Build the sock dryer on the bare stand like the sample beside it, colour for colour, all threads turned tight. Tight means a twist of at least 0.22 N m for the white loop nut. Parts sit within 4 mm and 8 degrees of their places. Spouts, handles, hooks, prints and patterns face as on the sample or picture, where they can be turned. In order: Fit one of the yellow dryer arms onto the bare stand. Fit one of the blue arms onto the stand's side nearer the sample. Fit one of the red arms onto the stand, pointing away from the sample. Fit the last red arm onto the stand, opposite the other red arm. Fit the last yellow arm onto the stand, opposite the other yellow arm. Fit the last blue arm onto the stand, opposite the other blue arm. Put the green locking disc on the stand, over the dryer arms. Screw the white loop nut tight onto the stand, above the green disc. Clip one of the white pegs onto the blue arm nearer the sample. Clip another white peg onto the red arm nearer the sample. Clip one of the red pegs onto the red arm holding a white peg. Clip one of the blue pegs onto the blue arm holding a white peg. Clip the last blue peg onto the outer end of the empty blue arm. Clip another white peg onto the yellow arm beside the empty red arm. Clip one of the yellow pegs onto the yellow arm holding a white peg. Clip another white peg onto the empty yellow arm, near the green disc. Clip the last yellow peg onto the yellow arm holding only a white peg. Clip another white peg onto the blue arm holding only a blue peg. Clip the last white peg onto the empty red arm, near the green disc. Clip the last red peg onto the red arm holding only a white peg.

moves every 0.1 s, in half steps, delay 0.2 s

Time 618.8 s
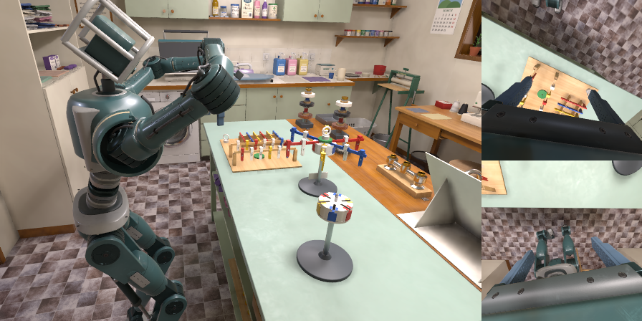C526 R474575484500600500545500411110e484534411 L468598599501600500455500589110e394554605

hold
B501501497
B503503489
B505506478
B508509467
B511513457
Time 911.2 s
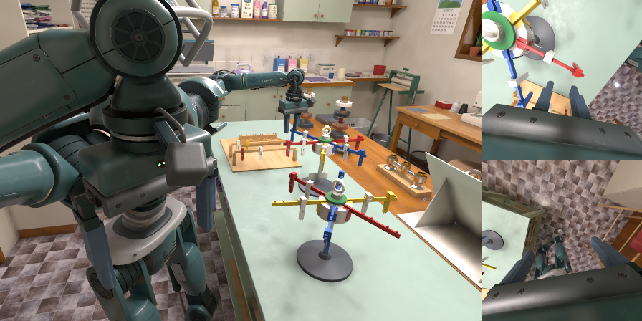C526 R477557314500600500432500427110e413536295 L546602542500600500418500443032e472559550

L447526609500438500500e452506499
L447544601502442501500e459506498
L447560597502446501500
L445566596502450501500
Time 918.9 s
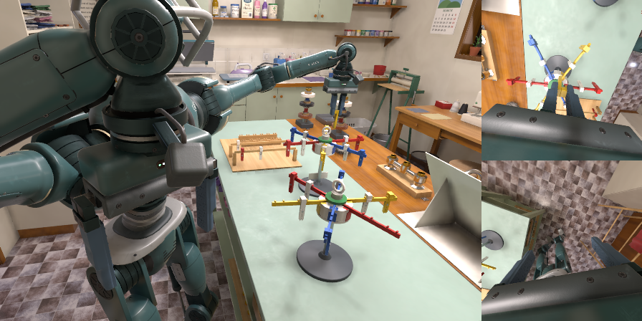C526 R477557314500600500432500427110e412535295 L585578511500600500400500502016e519550531

L454516374498564501500
L444518379500560500500
L438518384500556500500
L431518386498554501500
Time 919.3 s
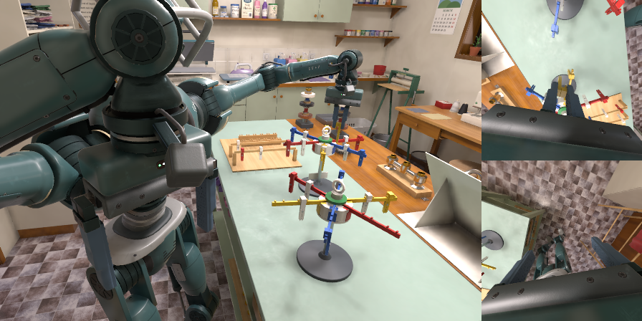C526 R477557314500600500432500427110e412536295 L578582484500600500412500548016e522548528

L428516389498550501500e522488475
L423516394498548499500e524484469
L418516395500544500500e531484459
L417516399500540500500e533482451
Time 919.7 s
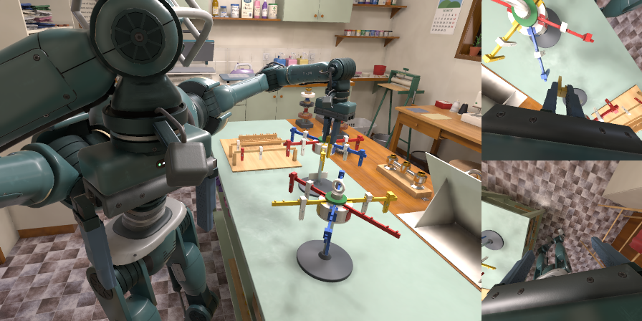C526 R477557314500600500432500427110e412535295 L563585461500600500437501578016e526546522

L415516398500538500500
L415518400499536502500
L415518400498534501500
L417518405498532499500
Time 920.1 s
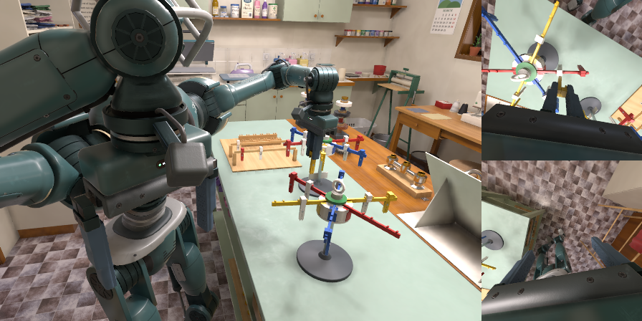C526 R477557314500600500432500427110e412536295 L545588439501600500463500593016e534542510

L425516415498526499500e529480415
L445516438499518502500
L465512463499510502500
L484508483
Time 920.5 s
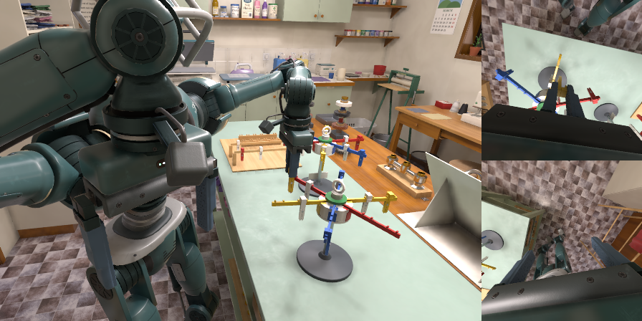C526 R477557314500600500432500427110e412535295 L529592420501600500484500599016e540538493

L497502495498502499500
hold
hold
L500520500
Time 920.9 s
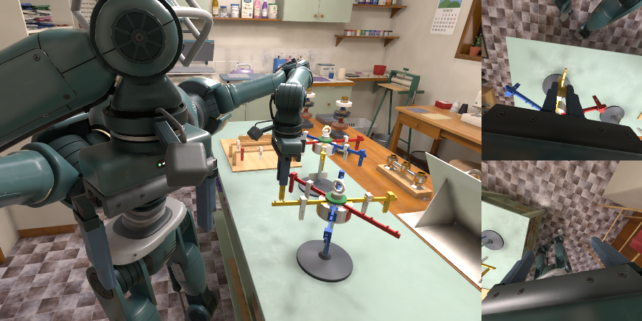C526 R477557314500600500432500427110e412536295 L526593417501600499488501599016e541539490

L499542502
L498554506499498502500
L498552506
L498546506500500500500
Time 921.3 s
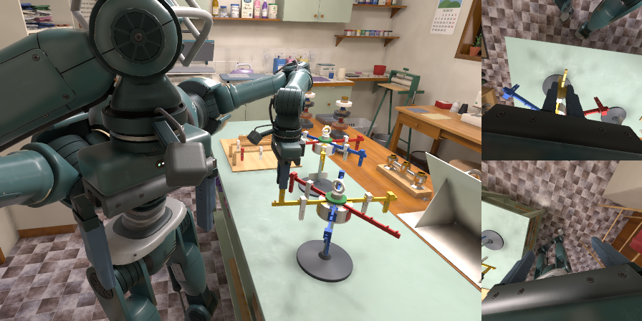C526 R477557314500600500432500427110e412536295 L526599417501600499488501599016e542542491

L498536506
L499526504
L499522502e501504498
L500518500
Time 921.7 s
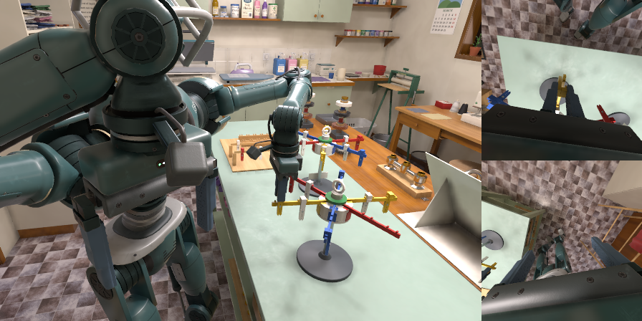C526 R477557314500600500432500427110e412536295 L526608418500600499487501599016e543546491

L501514498
L502518499
L502520499
hold
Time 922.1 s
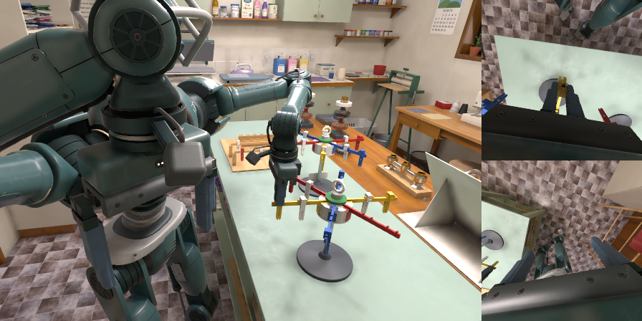C526 R477557314500600500432500427110e412536295 L525611418501600499487501599016e543547491

hold
hold
L502504501500500500511
L502500501
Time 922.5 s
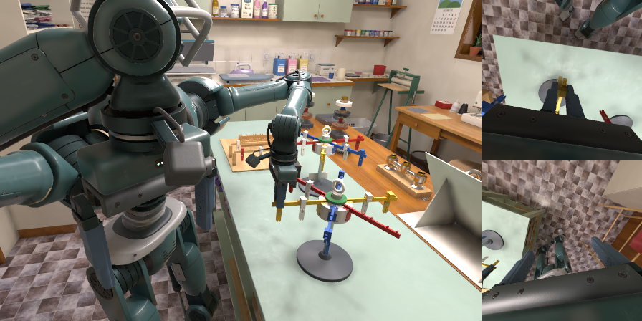C526 R477557314500600500432500427110e412536295 L525612418501600499487501599017e543547490

hold
L500496500
hold
hold
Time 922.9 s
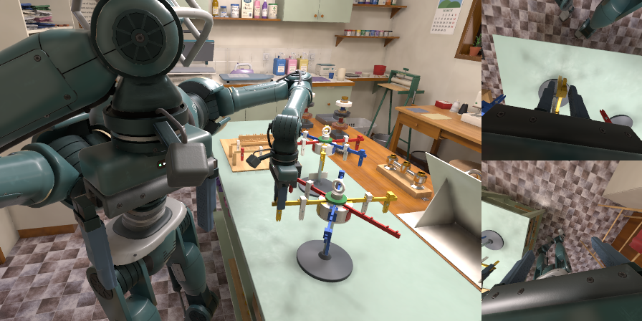C526 R477557314500600500432500427110e412536295 L526612418501600499487501599027e543547491

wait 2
L500478500
L501458502
L509448511500496500500
L519450527500492500505
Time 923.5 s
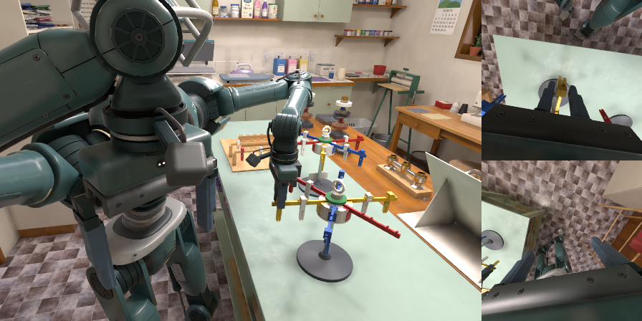C526 R477557314500600500432500427110e412536295 L526609418501600499487501599027e542545491

L540462556500484500500
L557476581500476500500e463502589
L569484599500468500500
L573488607500464500500
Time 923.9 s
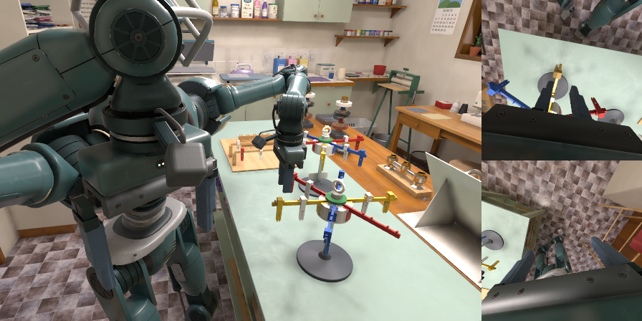C526 R477557314500600500432500427110e412536295 L532600427501600499479501598032e537544504

L574490611502460501500
L574490611502458501500
L571488613502456501500
L569488614500452500500
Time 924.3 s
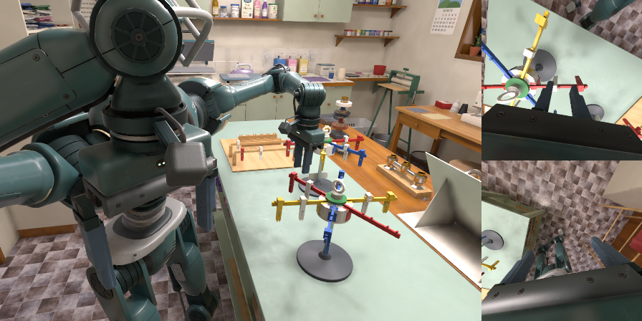C526 R477557314500600500432500427110e412536295 L547597449500600499453501588032e526549523

L564488615500448500500
L559490617502446501500
L554490620502442499500
L549488625502438499500
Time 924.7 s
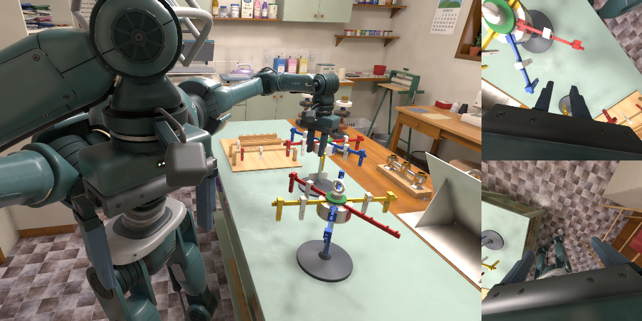C526 R477557314500600500432500427110e412536295 L561595473500600498425501566032e516554534

L538488626502436501500
L529488627502432501500
L516490630502428499500
L503490632502426499500
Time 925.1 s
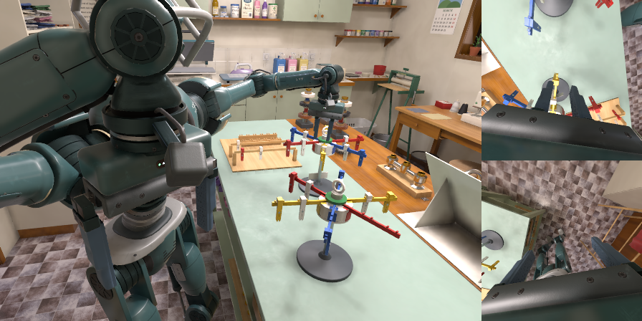C526 R477557314500600500432500427110e412536295 L571592503499600499402500520032e509557539

L486492631500426500500
L474496630500424500500
Re498500499 L459510626502426501500e448530520
L446522620502428501500
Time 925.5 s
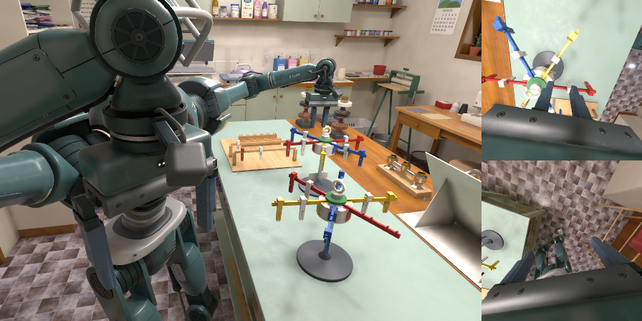C526 R477557314500600500432500427110e412536295 L569590528500600498404499473032e499561544

L434534612502432501500
L425540605502436501500e423518519
L419542599502440501500e413494518
L416542594502446501500e413478514
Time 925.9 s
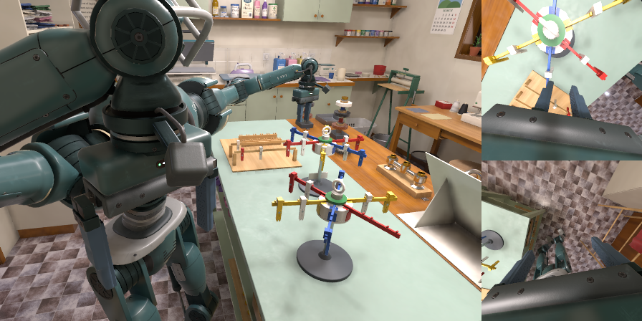C526 R477557314500600500432500427110e412536295 L557596553500600499430499429032e485567548

L414548587502450501500e412478508
L411558582500452500500e420496502
L413564577500456500500e430514496
L415566571501460498500
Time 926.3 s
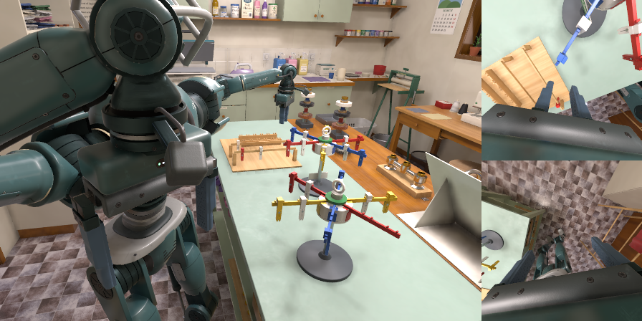C526 R477557314500600500432500427110e412535295 L537607575500600500468500405032e468564550

L411570570502464501500
L409568567502466501500e450520492
L409568567500466500500e457522490
L409568567500468500500e469526491
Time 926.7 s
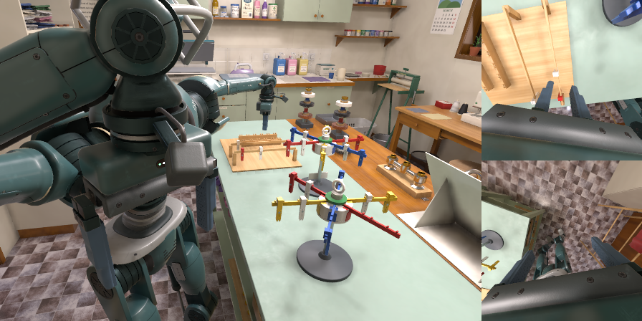C526 R477557314500600500432500427110e412535295 L520620588500600500492500400032e456568549

L408566565502470501500e474524490
L414562558502474501500e483524493
L435548543500482500500
L458532529500488500500
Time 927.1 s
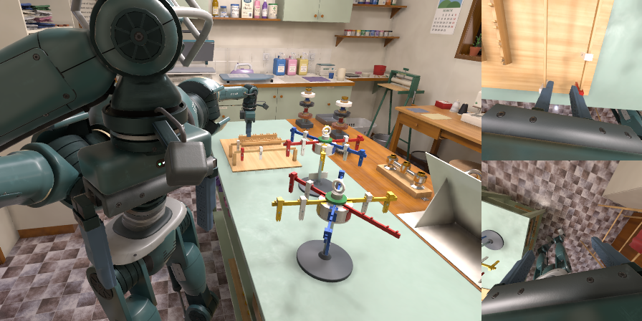C526 R477557314500600500432500427110e412536295 L501634601500600500515500401032e450573547

L479516515
L492504506502498501500
hold
hold
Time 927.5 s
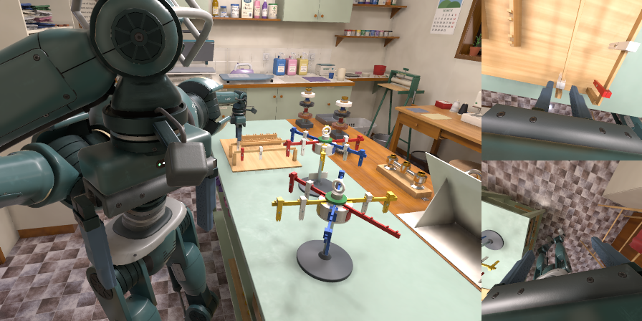C526 R477557314500600500432500427110e412536295 L493640607500600500522500403032e450575547

L502516501
L504530501
L504532501
L502524499
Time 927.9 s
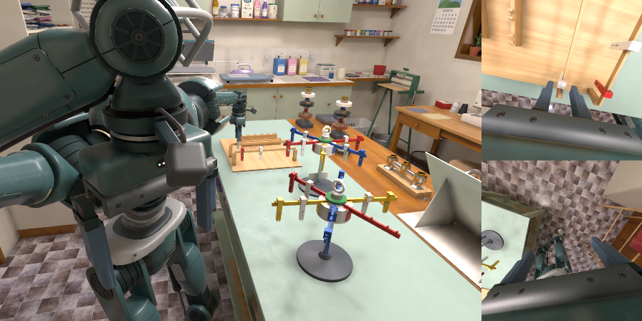C526 R477557314500600500432500427110e412536295 L493643607500600500523500403032e451576547

hold
L500504500
hold
L500500500498500499468
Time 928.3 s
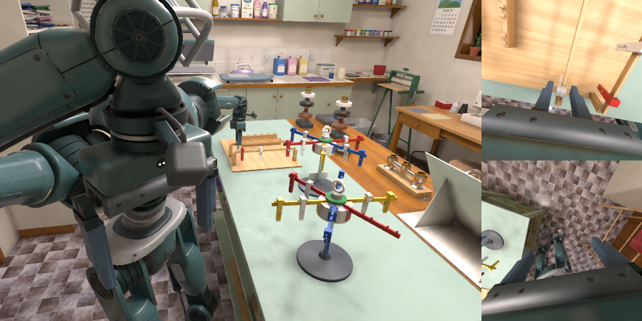C526 R477557314500600500432500427110e412536295 L494647607500600500522500403032e452577547

hold
L500500500500500500500
L500500500
hold
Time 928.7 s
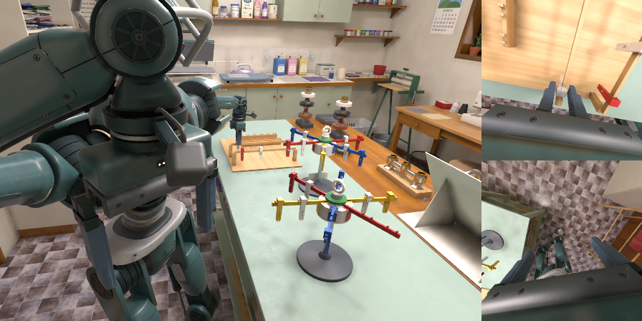C526 R477557314500600500432500427110e412536295 L494647607500600500522500403017e452577547

hold
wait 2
L499478502
L499452504
L498418506e489466503
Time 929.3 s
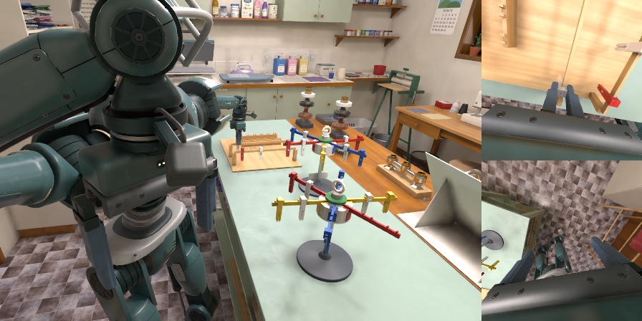C526 R477557314500600500432500427110e412536295 L494646607500600500522500403016e452576547

L499396502e487460502
L508400488500502500500e485460502
L519420472499506502500e484470497
L538436442499514502500e480478496
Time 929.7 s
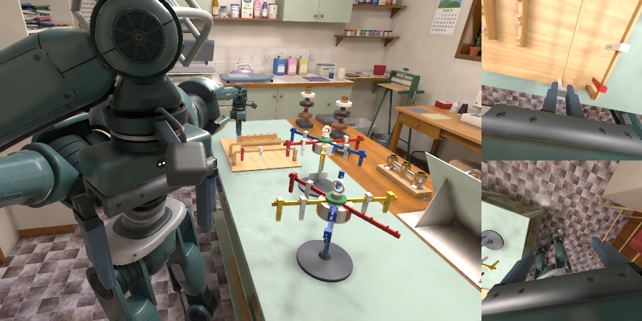C526 R477557314500600500432500427110e412535295 L493628608500600500522500403016e449568547

L556444416498522499500
L565448400498526499500
L568448395498528499500
L569448393498530499500e506492502
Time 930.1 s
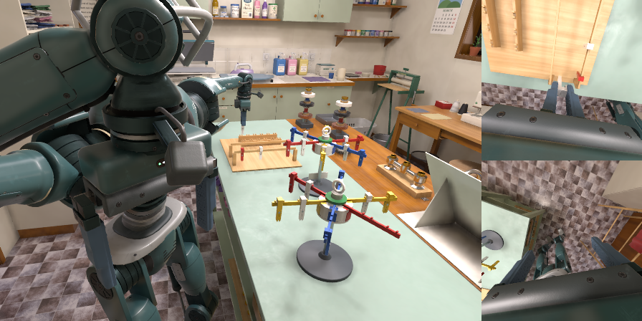C526 R477557314500600500432500427110e412535295 L502615594500600501511501401016e445564546

L567450393498532499500e519488508
Re502502501 L565450392498534499500e525468507
L563450391498536501500e533450508
L563448391498538499500e540452507
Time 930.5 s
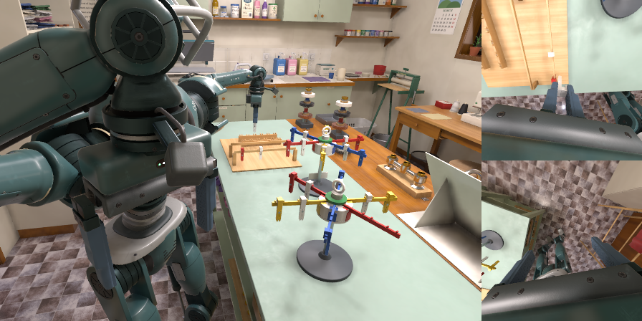C526 R477557314500600500432500427110e412536295 L516604572500600501489501401016e448560547

L562450387498538499500e550452506
L559456384498540499500e557464506
L558464381498542499500e565468505
L556480379498544499500e572482504
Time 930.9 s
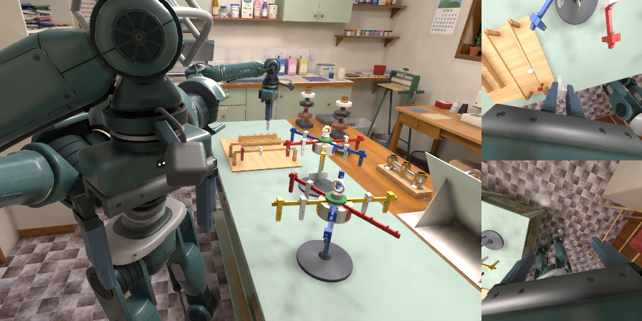C526 R477557314500600500432500427110e412536295 L529593549500600501462501407016e457550549

L553494376498546499500e587500503
L550500373498546499500e596518501
L546500372498546499500e608532494
L543496369498546499500
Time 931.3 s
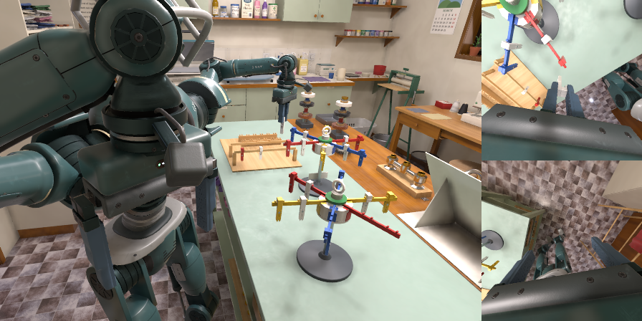C526 R477557314500600500432500427110e412536295 L541589523500600501434501425016e475549549

L538492370498546499500
L534486368500546500500
L531482367500546500500
L527478366498544499500e632532420
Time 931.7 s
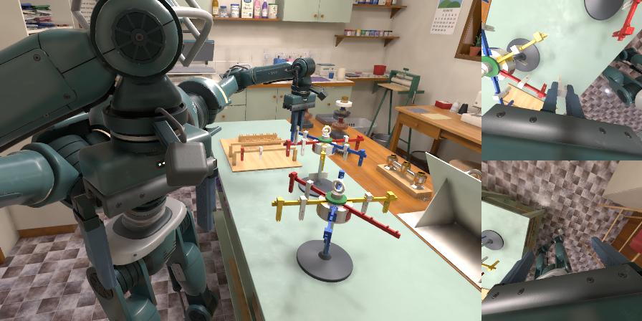C526 R477557314500600500432500427110e412536295 L549588495500600500413500451016e502558543

L522478367498544499500e613504414
Re500500500 L518476368501542498500e595476411
L516478367501540498500e581458407
L514476369501538498500e566442409
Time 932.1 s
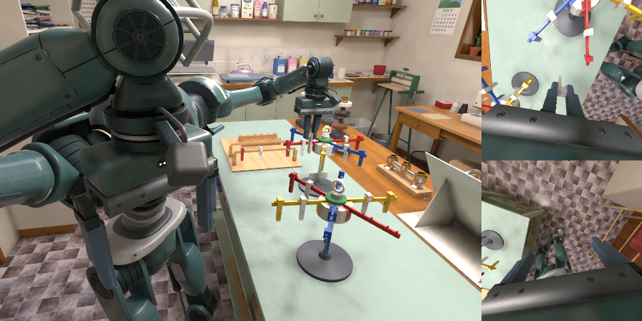C526 R477557314500600500432500427110e412535295 L554583467500600500402500481016e526561524

L511478370498538499500e552430407
L509482369498536499500e541428402
L509488369498534499500e535440396
L506506379498528499500e530470398
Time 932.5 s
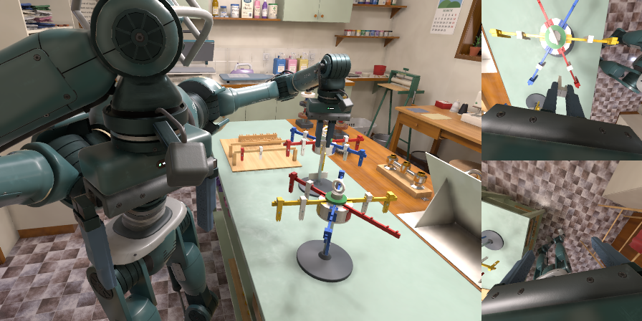C526 R477557314500600500432500427110e412535295 L557579440500600500400500509016e538547504

L505528389498526499500
L504556401498522499500
L504572409498518499500
L502566430498514499500
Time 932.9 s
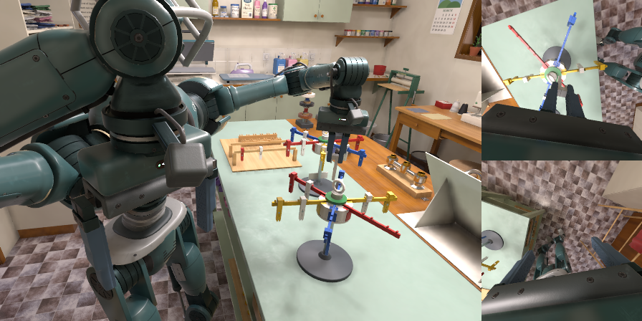C526 R477557314500600500432500427110e412536295 L558581415501600500405501530016e544544483

L501548454498510499500
L502526480
hold
L500502500
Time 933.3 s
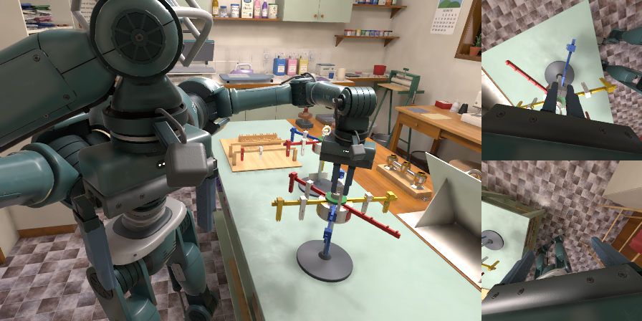C526 R477557314500600500432500427110e412536295 L558593401501600500408501539016e545549474

hold
L498504499
L496522501501500502500
L493542502501502502500
